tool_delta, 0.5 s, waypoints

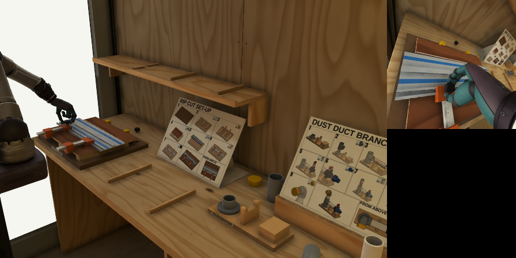R -665 709 1892, 0 100 1, 99 0 17, 25, tips 15 25 124, 23 66 126, 6 66 125, -10 41 61, -21 39 56. Base. Camera 811, 0 37 93, 100 1 0

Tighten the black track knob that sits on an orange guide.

R500499501499499599485t501505500i500498500m500498499r500500500l500500500 B500500500
